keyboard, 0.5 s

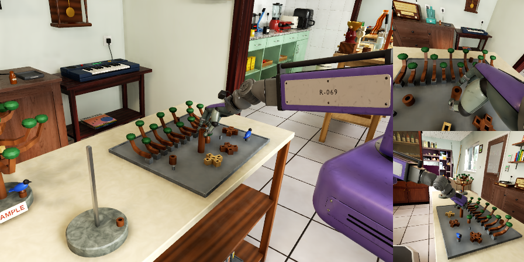R 46 437 956, -43 88 -20, -42 0 91, 17, tips 15 22 122, 16 72 123, 7 36 87, -9 32 78, -18 32 70. Base. Camera 531, 2 42 91, 100 -5 0

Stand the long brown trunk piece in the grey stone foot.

> d1 f1 w1 x14 thumb -1 9 -1 index 0 -8 -1
